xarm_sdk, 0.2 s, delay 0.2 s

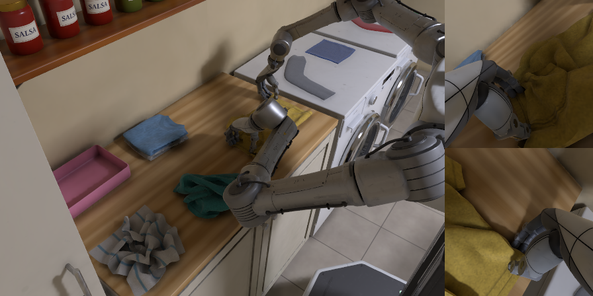R 671 -350 23, -42 -1 -91, 91 2 -42, 22, tips 15 31 134, 25 70 136, 6 70 135, -11 68 132. L 620 -36 17, 1 0 -100, -99 16 -1, 59, tips 12 -13 134, 25 -89 135, 7 -88 135, -12 -89 131. Base. Camera 128 864 915, 41 -63 -67, -84 -54 0
right.set_servo_cartesian([670.7, -350.5, 23.2, -155.2, 0.1, 91.5])
right.set_gripper_position(184)
right.move_thumb(15.4, 31.3, 134.3)
right.move_index(25.2, 70.0, 135.6)
right.move_middle(6.5, 69.9, 135.5)
right.move_ring(-11.3, 68.1, 131.8)
left.set_servo_cartesian([619.5, -35.9, 16.8, -179.5, 0.1, -99.4])
left.set_gripper_position(486)
left.move_thumb(12.4, -13.0, 134.4)
left.move_index(25.0, -88.6, 135.4)
left.move_middle(6.6, -88.4, 135.1)
left.move_ring(-11.6, -89.3, 131.3)
base.move(0.0, 0.0, 0.0)

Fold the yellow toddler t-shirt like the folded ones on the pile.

right.set_servo_cartesian([664.6, -350.3, 20.7, -155.1, 0.1, 91.5])
right.set_gripper_position(72)
right.move_thumb(16.4, 36.3, 134.3)
right.move_index(25.1, 60.8, 135.6)
right.move_middle(6.5, 61.6, 135.4)
right.move_ring(-11.3, 60.9, 131.8)
left.set_servo_cartesian([619.2, -35.5, 14.8, -179.8, 0.1, -99.4])
left.move_thumb(12.4, -13.1, 133.4)
left.move_index(25.4, -88.7, 135.4)
left.move_middle(6.6, -89.0, 135.5)
left.move_ring(-11.5, -89.5, 131.3)
